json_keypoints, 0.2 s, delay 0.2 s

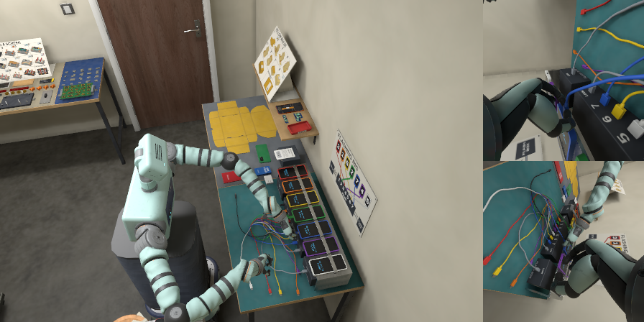R 530 -267 225, 56 -11 -82, 20 98 0, 11, tips 15 23 91, 14 56 92, 6 37 63. L 668 -52 128, 67 9 -73, -15 99 -2, 4, tips 15 -26 90, 17 -46 92, 5 -38 52. Base. Camera 446 -914 1635, -2 67 -75, 100 -1 -3
{"right": {"points": [462.7, -254.0, 323.4, 527.1, -282.4, 225.0, 533.2, -252.4, 225.2], "thumb": [14.6, 23.0, 90.9], "index": [14.5, 55.7, 91.6], "middle": [5.5, 36.8, 62.6]}, "left": {"points": [587.3, -62.6, 215.6, 666.3, -39.9, 127.4, 669.9, -63.3, 127.8], "thumb": [14.9, -25.9, 90.3], "index": [17.0, -46.1, 92.4], "middle": [5.4, -38.4, 52.2]}, "base": [0.0, 0.0, 0.000]}

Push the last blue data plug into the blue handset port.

{"right": {"points": [463.2, -254.0, 323.1, 527.6, -282.2, 224.6, 533.7, -252.4, 224.7], "thumb": [14.5, 23.1, 90.9], "index": [14.2, 54.9, 91.4], "middle": [5.5, 36.9, 62.7]}, "left": {"points": [589.7, -63.4, 215.8, 669.0, -40.9, 128.0, 672.0, -60.7, 127.9], "thumb": [16.2, -40.8, 82.3], "index": [19.3, -30.2, 81.2], "middle": [5.5, -37.9, 52.7]}, "base": [0.1, 0.0, 0.000]}
